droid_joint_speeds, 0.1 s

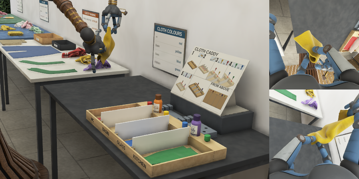R joints -52 88 128 123 -23 -104 -48, 639 -50 1074, 52 69 -51, 80 -60 0, 0, tips 0 -4 175, 141 0 160, 1 16 178, -139 0 161. L joints 15 111 -125 74 -42 64 0, 762 20 1185, -15 -18 -97, 78 -63 0, 0, tips 0 4 175, 140 0 161, -1 -15 178, -139 0 161. Torso joints 500. Base. Camera -271 -2202 1521, 46 84 -29, 88 -48 3

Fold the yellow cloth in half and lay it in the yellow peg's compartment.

[0.14, -0.02, 0.35, -0.14, 0.46, -0.05, -0.08, 1.00, 0.000, 0.000, 0.000, 0.000, 0.000, 0.000, 0.000, 0.000, 0.000, 0.000, 0.000, 0.000, 0.02, 0.08, 0.12, 0.13, -0.25, 0.08, 0.04, 1.00, 0.000, 0.000, 0.000, 0.000, 0.000, 0.000, 0.000, 0.000, 0.000, 0.000, 0.000, 0.000, -0.006, 0.000, 0.000, 0.00]
